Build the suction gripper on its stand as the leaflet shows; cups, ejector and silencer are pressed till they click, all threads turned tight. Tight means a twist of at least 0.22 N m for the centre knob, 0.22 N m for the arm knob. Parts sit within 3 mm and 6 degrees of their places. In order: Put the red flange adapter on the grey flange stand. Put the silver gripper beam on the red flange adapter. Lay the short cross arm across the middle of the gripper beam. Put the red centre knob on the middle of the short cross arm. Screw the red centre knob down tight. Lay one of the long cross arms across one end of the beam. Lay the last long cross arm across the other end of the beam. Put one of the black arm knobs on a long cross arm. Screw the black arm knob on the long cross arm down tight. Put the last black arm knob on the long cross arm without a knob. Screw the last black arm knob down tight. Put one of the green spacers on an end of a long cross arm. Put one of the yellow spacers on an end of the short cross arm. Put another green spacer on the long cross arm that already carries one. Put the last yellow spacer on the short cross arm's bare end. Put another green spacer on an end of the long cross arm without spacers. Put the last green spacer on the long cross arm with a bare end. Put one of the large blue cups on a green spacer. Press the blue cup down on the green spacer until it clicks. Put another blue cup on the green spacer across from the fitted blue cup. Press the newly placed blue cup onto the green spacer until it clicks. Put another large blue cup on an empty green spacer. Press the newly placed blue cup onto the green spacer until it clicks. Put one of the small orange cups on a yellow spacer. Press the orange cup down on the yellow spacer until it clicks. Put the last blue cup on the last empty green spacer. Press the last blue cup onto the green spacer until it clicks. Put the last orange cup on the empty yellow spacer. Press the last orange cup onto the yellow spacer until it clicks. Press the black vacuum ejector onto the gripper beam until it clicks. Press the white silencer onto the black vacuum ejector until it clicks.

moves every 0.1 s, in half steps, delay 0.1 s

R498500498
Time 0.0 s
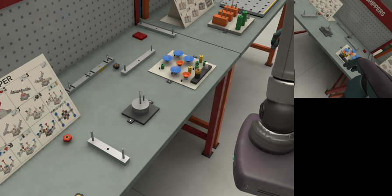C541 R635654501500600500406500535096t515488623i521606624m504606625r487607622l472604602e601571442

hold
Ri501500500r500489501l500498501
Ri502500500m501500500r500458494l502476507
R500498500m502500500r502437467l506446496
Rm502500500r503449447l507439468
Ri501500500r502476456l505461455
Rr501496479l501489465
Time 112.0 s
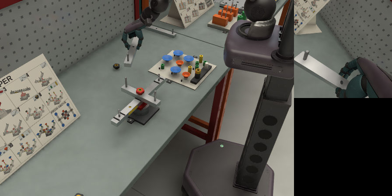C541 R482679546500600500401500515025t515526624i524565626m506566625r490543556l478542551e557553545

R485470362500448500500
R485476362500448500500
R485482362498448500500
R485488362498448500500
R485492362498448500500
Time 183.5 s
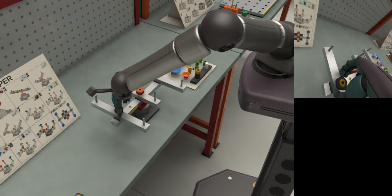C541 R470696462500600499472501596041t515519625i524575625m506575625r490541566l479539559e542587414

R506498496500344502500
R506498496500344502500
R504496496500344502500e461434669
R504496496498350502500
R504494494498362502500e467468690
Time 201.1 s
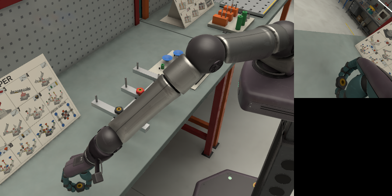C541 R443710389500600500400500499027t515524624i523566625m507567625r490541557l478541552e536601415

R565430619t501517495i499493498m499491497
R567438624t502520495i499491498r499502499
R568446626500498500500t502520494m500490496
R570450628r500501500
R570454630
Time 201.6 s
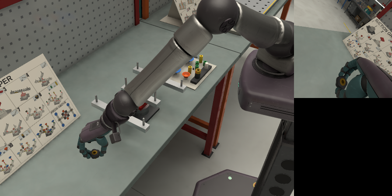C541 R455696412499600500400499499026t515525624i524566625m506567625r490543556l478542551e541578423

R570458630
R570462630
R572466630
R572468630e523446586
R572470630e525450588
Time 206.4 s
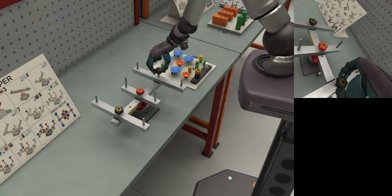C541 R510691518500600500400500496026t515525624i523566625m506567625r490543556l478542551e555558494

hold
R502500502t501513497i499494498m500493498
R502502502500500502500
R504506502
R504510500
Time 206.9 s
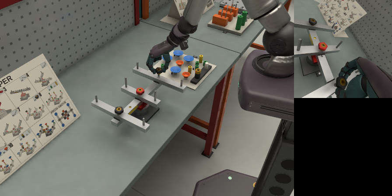C541 R510691518500600500400500496027t515525624i523566625m506567625r490543556l478542551e555558494

R502514500
R502514500
hold
hold
hold
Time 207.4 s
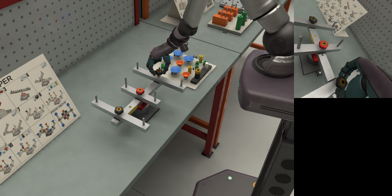C541 R510693518499600500400499496027t515525624i523566625m506567625r490543556l478542551e554560495

R502500498
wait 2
R502506500
R502510500
R500510502
R500506500500506500500
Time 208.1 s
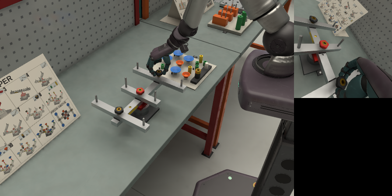C541 R510694518499600500400499496027t515525624i523566625m506567625r490543556l478542551e553561496

R500502500500536500500e482500469
R500500500500568500500e464498425
R500500500500596500500t501516496i499493498m500492497
R502500500500612500500t502518495i499492498e443508361
R502500500500620500500t503521494i499492498m500491496
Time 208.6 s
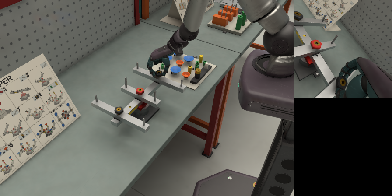C541 R510695518500600499403500524027t514524624i523565625m506566625r490543556l478542551e549561488

R504500502502628498500m500491497
R504500502502636498500
R504500500502646500500
R502500498502654502500e457646250
R498498498502658504500
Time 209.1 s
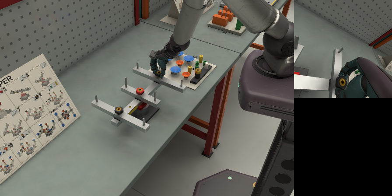C541 R511695519501600499455501589026t516524624i524565625m507565624r490543556l478542551e538568453

R498498498502660502500
R496498498502662500500
R498498498502662500500
R498498498502662498500
R500500498500662498500
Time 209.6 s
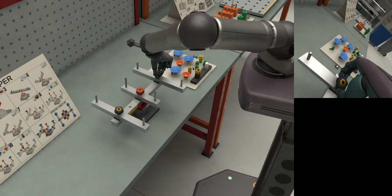C541 R510695519499600499548502588026t513524624i523565625m507566625r490543556l478542551e530597427

R500500500498640498500t503511498i499496499m500494498
R500498500498596498500t501500500i500499500m500498500
Rt500497500i500501500m500501500
Rt500495500i500503500m500503500
Rt501493500i500506499m500506499r500499502l500499501
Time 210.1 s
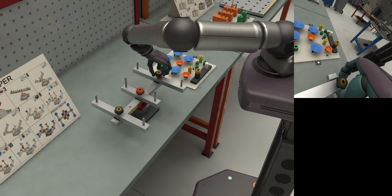C541 R510695519499600500599500515028t513525624i524567625m507569626r490543556l478542551e522606442

R502500500t501496501i499506500m500506500r500498504l500498504
Rt502498501i499506500r500497505l501497504
Ri500503500m499501500r500499506l501499505
R504498502500480500500i501500500e506504476
R504498502500436500500r500500504l500500503
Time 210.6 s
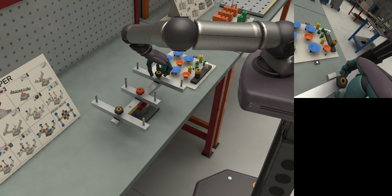C541 R510695518500600500599500510042t514519625i523576625m507576625r490540561l478539555e522606443

R502500500500392500500r500500502
R502498500502364500500r500500502l500500502
R502498498502352500500
R502496500502346500500l501500501
R502498500502344500500
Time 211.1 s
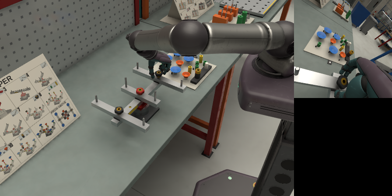C541 R510696519499600499573501568041t515519625i524575625m506575625r490541565l478539559e528601429

R504498500504344500500
R506498498504348500500
R506498496504354500500
R502496496504360502500
R496492494502364504500e554398731
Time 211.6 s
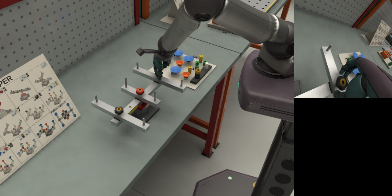C541 R511696519501600498489502599041t515519625i524574625m506575625r490541566l479539559e535576441

R494490494500366506500e565428724
R495490492500370506500
R498492494498376506500
R500494496498380506500
R502494498498386504500
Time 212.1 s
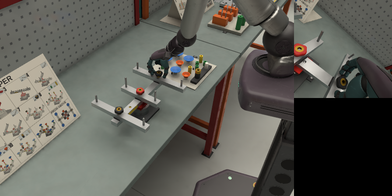C541 R510696518501600501411501546041t515519625i524574625m506575625r490541566l479539559e546561481

R504496500498388504500e539512593
R504496502498388502500e506524553
R506498500498376500500
R508500501500364498500
R512502503500354498500
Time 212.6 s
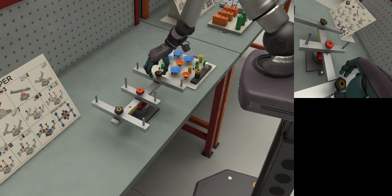C541 R509695518498600501405498470042t515517625i524574625m506575625r490541566l479539559e552563499

R512502505500348496500t499503499
R512500505500346496500
R510500505500344496500
R510500505500346496500
R506500504500356498500t500499500e439558459
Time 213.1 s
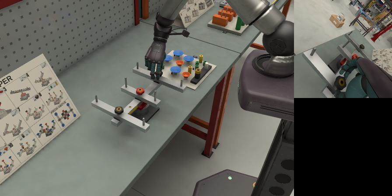C541 R510695518498600500475500403040t515520624i524574625m506575625r490541566l479539559e543574501

R504498504500396498500
hold
hold
hold
hold
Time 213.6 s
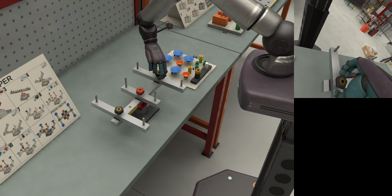C541 R510695518499600500538500408041t515519624i524574625m506575625r490541566l479539559e536581496

hold
R502498498502490500500e487508483
R502498498502480500500e480512470
R502498496500474500500
R502498496500472500500t500504500i499496500m500495500e479516466
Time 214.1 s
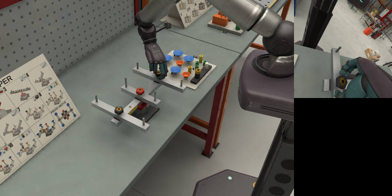C541 R510695519499600500545500411041t515519624i524574625m506575625r490541566l479539559e534582493

hold
R502498500500488500500i500496500m500495500
Rt500503500i500496500m500495500
Rt500503500m500495500
Rt500503500i500496500m500495500
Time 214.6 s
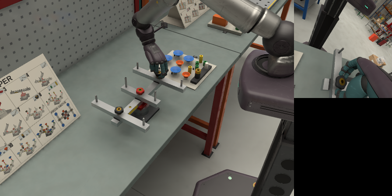C541 R510695518500600500555500416031t515523624i524569625m506568625r490541566l479539559e532584489

Rt500499500i500501500m500498500
Rt501507499i500497500m500497499
Rt501515496i499494498m500494497r500500497l500500497
Rt502522494i499490497m500491496
R502500500500508500500m500491496r500500497l501500497
R504498498500548500500i499490498m500490497r500500497l501501498
R504498500500594500500l501501498
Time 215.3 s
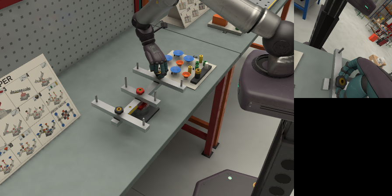C541 R510695518500600500554500416026t515525624i524567625m506566625r490541563l479539556e532584489

R502498500500632500500r500500497l500500498
R502498500500650500500t503521494r500500497l500500498
R502498500498658500500
R502498500498660500500r500501497l500501498
R502500500498660500500
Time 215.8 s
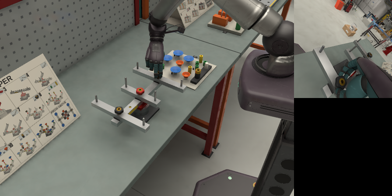C541 R510695518500600500478500402026t514525624i524566625m506565625r490540559l479540553e537577494

R502498500500660500500
R504498500500656500500r500501499l500501499
R504498500500652500500
R504500498500646500500
R506500498500640500500t503522494i498493498r499501499
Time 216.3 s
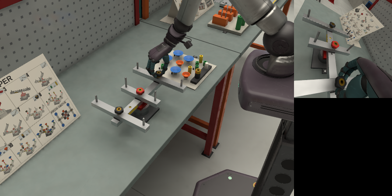C541 R510695519500600500408500462026t515524624i524566625m506565625r490542557l478541551e545566491

R506500498500638500500e479486390
R506500498500638498500
R506500498500640498500
R506500498500646498500
R506500498500652500500
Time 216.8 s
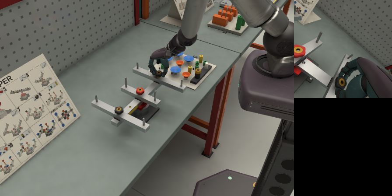C541 R510695519500600500421500561026t515524624i523566625m506564625r489543556l478542551e542563471

R504500496502658502500e460622262
R500498494502660502500
R498498494502660502500
R498498494502660500500
R498498494502660500500
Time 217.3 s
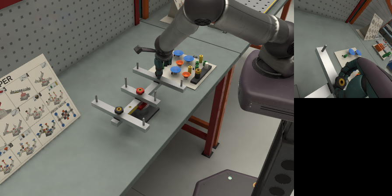C541 R511695519500600498513502599026t516523624i523566625m506564625r489543556l478542551e534583432

R498500496502660498500
R498500496500660498500
R500500498500648496500t502516497i500494499m500494498
R500498500498606498500t501504499i500498499m500498499
R500498500498560498500t500498500i500501500m500501500
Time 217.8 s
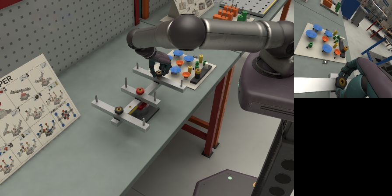C541 R511695518499600500593501536026t514525624i523567625m506566625r489543556l478542551e525602438

Rt501496500i499503500m500502500
Rt501494500i499505500m500505500r500500501
Rt501493500i500507500m500508499r500498503l500500503
Rt501497500i501505500m500507500r500498506l501498505
Rt501500500i501502500m500503500r500499504l500499503
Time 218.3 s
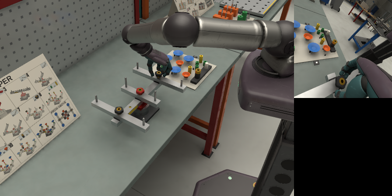C541 R510695518500600500599500510038t514519624i523572625m506572625r490542557l478542552e522603444

R504500502500490500500l501498505
R504500502500450500500r500500502
R504500500500404500500e528480422
R504498500500370500500r500500502l500500502
R504498500500354500500r500500502
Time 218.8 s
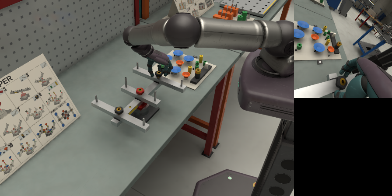C541 R511696518500600500595501530041t515519624i524575625m506575625r490541563l479539558e524602440

R504496500502348500500r500500502
R502498500502346500500r500500502
R504498500502344500500
R504498500502344500500
R504498500504344500500
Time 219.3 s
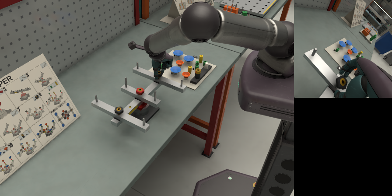C541 R511696519499600498536502593041t515519624i524575625m506575625r490541565l478539560e533587429

R502496498504346502500
R498494496502352504500e545400722
R494492494500356506500
R495492492498362506500
R497492492498368506500e562474679
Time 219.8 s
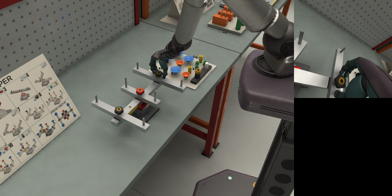C541 R511696520503600500439501579041t515519624i524575625m506575625r490541566l478539560e540565465

R498492496498374506500e566488658
R500494498498376504500e543506618
R504496500498378502500e516520579
R506498500498372500500
R508500499498362498500
